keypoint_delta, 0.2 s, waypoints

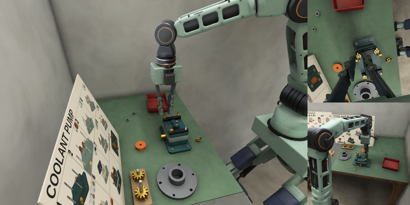R 37 400 573, 0 100 0, 97 0 23, 21. Base. Camera 522, -1 54 84, 100 2 0

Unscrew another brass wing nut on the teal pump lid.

R500506500500500500500500500 B500500500
